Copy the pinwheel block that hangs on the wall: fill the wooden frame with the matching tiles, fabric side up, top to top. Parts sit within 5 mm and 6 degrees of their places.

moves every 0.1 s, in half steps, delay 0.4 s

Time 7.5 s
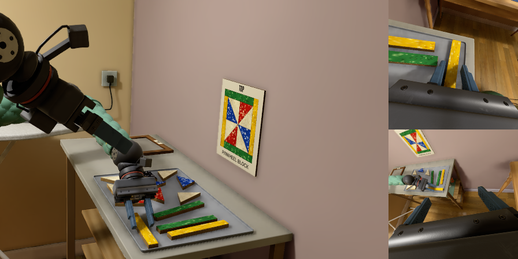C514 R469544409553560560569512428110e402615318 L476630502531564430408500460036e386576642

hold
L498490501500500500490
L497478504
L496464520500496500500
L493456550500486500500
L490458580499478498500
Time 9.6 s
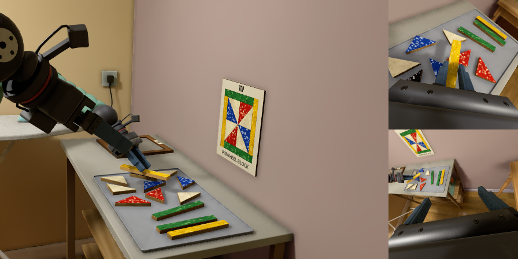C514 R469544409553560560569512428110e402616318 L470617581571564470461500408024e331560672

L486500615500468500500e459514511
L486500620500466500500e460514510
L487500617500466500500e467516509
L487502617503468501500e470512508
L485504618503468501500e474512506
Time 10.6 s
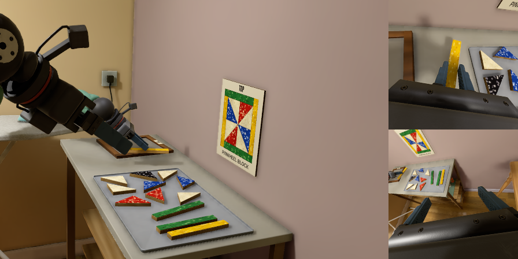C514 R469544409553560560569512428110e402616318 L464619645574565517522500402024e305568679

L489514579502478499500e504504500
L493514559500484500500e509508500
L495508536500490500500e509508500
L494506516e511504499
L496504506
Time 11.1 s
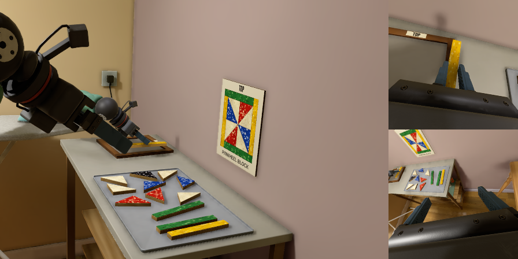C514 R469544409553560560569512428110e402616318 L461623672568565536547500412024e301571680

hold
L497498499500498500500
hold
hold
L496502502
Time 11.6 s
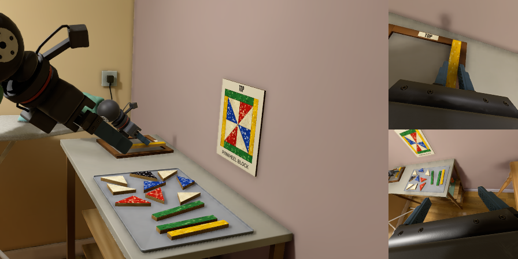C514 R469544409553560560569512428110e402616318 L461625677566565539551500414024e301572680

L495506503499500498500
L496510500
L497512499
L498512501
L498512501
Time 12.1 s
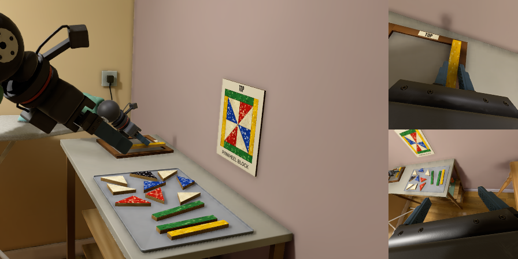C514 R469544409553560560569512428110e402616318 L460626677566565539551500414024e301572680

L500508500
L504502498
hold
L500498500
hold
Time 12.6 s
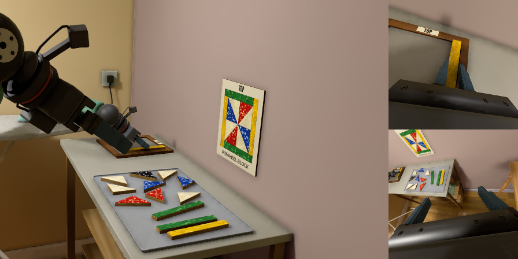C514 R469544409553560560569512428110e402616318 L460629677566564539551500414024e302574681

hold
L498498501500500500510
L498498501500500500506
hold
hold
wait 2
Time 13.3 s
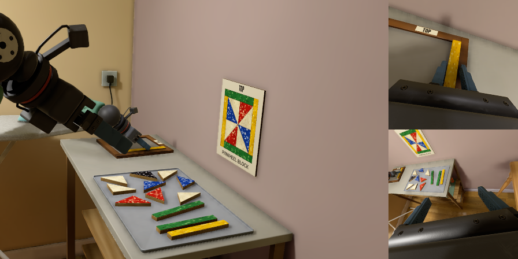C514 R469544409553560560569512428110e402616318 L461629677566565539551500414030e303574681

L497492499
L499480494
L504472476501500497500
L513468445e537484493
L521472419e553478490
L527476403e563476488
L527486398e571486486
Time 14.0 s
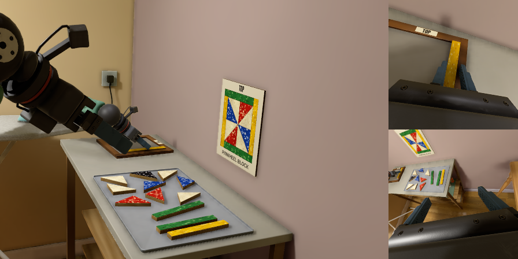C514 R469544409553560560569512428110e402616318 L461627675566564539551500414030e303573680

L528488396502500499500e576488483
L527492398e575486482
L528492396e580484477
L526492397499500498500e579488475
L528492396e584488471
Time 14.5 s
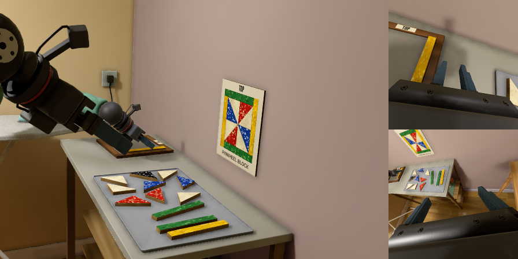C514 R469544409553560560569512428110e402616318 L468621652566564540551500414030e318567677

L529494393e588488467
L527494394501500497500e590488461
L527494398e588490458
L528494396e592488452
L528496396e589492451
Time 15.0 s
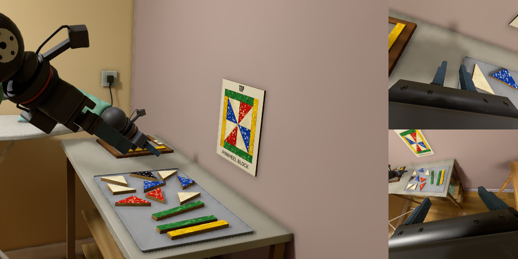C514 R469544409553560560569512428110e402616318 L476620623567563540551500414030e339563670

L528496396502502499500e590496446
L526498397e588498442
L527498398501500497500e589498435
L527498398e587500432
L527500398e584502429
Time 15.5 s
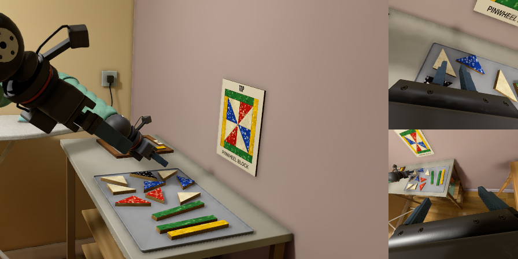C514 R469544409553560560569512428110e402616318 L485619594568562540551500414030e362560658

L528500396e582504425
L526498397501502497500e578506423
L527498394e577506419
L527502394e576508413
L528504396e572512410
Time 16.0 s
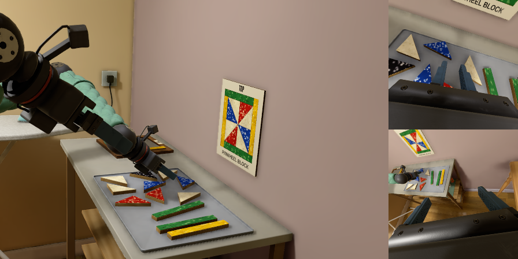C514 R469544409553560560569512428110e402615318 L493620566568561541551500414030e383558640

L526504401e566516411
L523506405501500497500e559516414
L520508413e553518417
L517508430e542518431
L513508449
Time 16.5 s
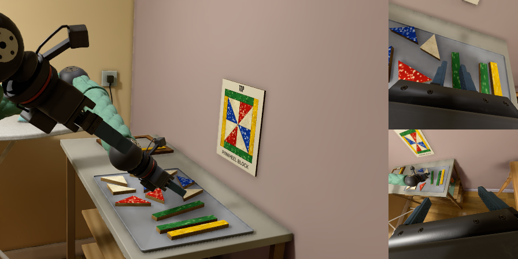C514 R469544409553560560569512428110e402615318 L501621537569560541551500414030e401559618

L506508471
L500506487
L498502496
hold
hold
